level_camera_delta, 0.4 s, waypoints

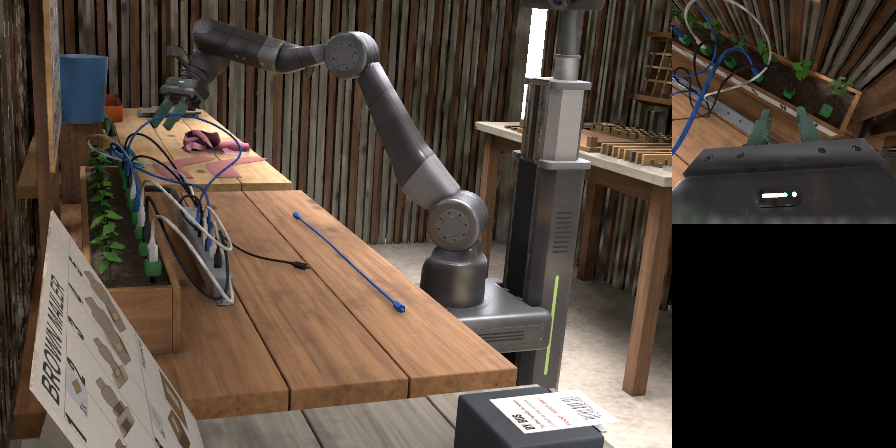R -390 254 1849, -43 70 -56, -79 0 61, 36. Base. Camera 1275, 1 25 97, 100 -5 0

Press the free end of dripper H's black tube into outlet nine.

R607444510508508492500 B500500500
